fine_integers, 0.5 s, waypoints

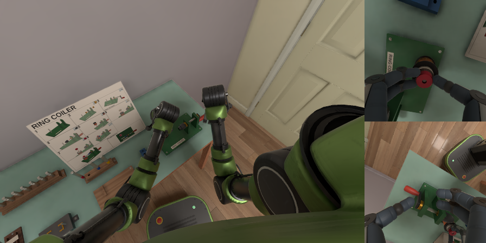R 473 -290 155, 0 0 -100, -82 57 0, 37, tips 0 -27 129, 12 27 131, -12 27 131. L 523 -52 71, 0 -1 -100, 88 48 0, 23, tips 0 21 129, 12 -17 131, -12 -21 130. Base. Camera 99 -24 792, 51 -17 -84, -32 -95 0
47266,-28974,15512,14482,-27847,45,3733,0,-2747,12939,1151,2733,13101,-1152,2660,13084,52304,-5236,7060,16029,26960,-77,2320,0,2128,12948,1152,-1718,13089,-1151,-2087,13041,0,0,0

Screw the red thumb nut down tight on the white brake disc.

47278,-28945,15518,14478,-27838,47,3756,0,-2691,12925,1152,2743,13092,-1152,2652,13074,52431,-5259,7052,21029,23247,-104,589,0,178,11729,1152,-315,12252,-1151,-427,12328,-1,6,3
